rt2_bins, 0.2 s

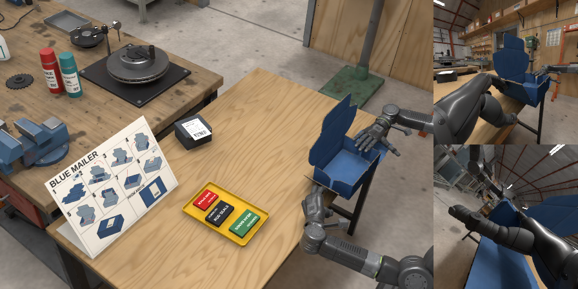R 511 -130 796, 16 62 -77, -4 78 62, 96, tips 122 16 46, 24 145 95, 4 153 102, -18 144 98, -41 124 84. L 504 252 874, -10 -80 -60, -71 48 -52, 58, tips 15 -10 124, 23 -83 125, 6 -84 125, -10 -40 66, -21 -39 60. Base. Camera 208 1316 2093, 43 -60 -68, -81 -59 0

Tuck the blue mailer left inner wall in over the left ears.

0 128 128 128 128 128 128 0 128 128 128 128 128 128 128 128 128 128 128 128 128 128 128 131 119 136 135 105 114 111 127 131 128 129 127 128 128 128 128 128 128 127 128 127 128 128 128 128
